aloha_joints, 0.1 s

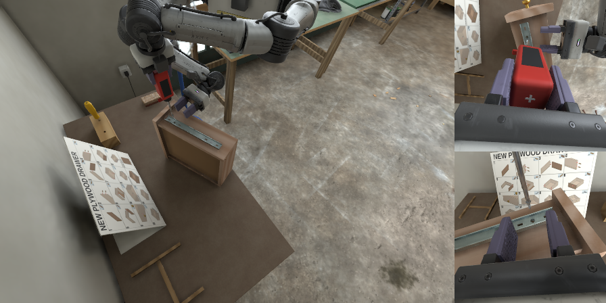R joints 90 9 -125 113 17 -115 -49, 513 -55 1093, 92 -33 -20, -33 -94 3, 40. L joints 100 2 -83 60 108 -98 122, 570 -72 1292, -16 -15 -97, -86 51 6, 42. Torso joints 465. Base. Camera 976 298 1700, -50 -17 -85, -39 92 5
[1.748, 0.027, -1.447, 1.043, 1.881, -1.713, 2.121, 0.45, 1.569, 0.151, -2.176, 1.977, 0.303, -2.003, -0.848, 0.43, 0.465, 0.000, 0.000, 0.000]

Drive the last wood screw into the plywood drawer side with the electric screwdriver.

[1.752, 0.075, -1.473, 1.154, 1.868, -1.636, 2.321, 0.34, 1.567, 0.152, -2.178, 1.975, 0.301, -2.003, -0.847, 0.43, 0.466, 0.000, 0.000, 0.000]
